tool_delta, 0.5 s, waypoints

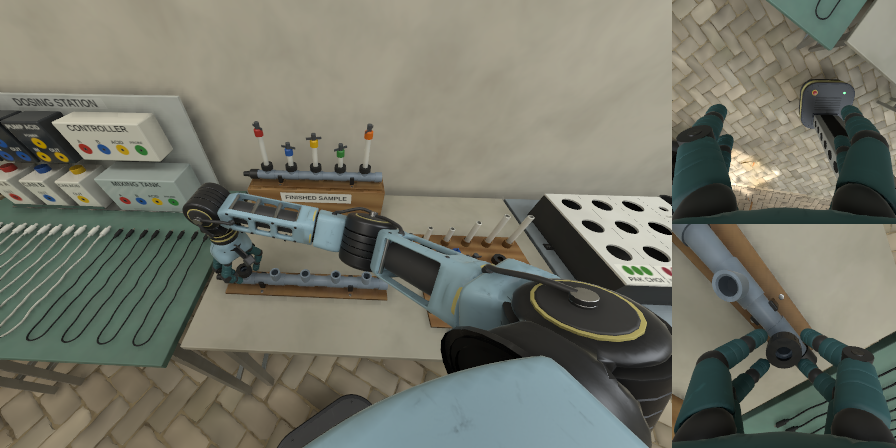R -240 515 321, 0 100 0, -64 0 -77, 32, tips 19 -24 131, 19 24 131, -19 23 131, -19 -24 131. L -461 322 -24, 0 100 0, 87 0 49, 112, tips 19 66 131, 19 -66 131, -19 -66 131, -19 66 131. Base. Head -29 47. Camera 1390, 0 73 68, 100 0 0

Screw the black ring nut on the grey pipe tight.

R501500501500500425499t500500500i500500500m500500500r500500500 L500500500500500500500 B500500500 E500500
